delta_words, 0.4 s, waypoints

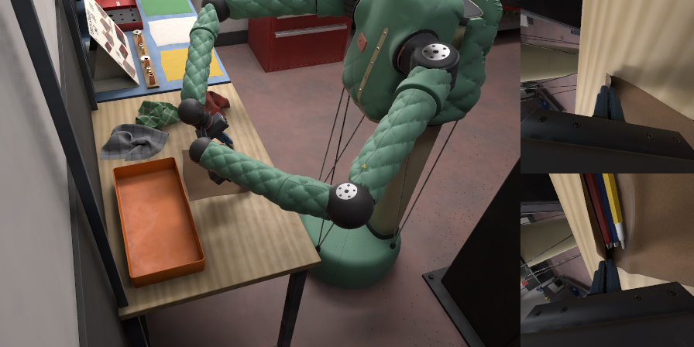R -59 1121 1242, 59 78 19, -74 62 -24, 2. L 0 1120 1050, 60 78 19, -74 63 -24, 2. Base. Camera 2011, 4 72 70, 100 -5 0

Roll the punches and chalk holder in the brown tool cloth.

R left 10 down 2 near 3 tipaway 2 tipright 5 open 2 L left 12 down 4 near 3 tipaway 1 tipright 5 close 2 B500500500
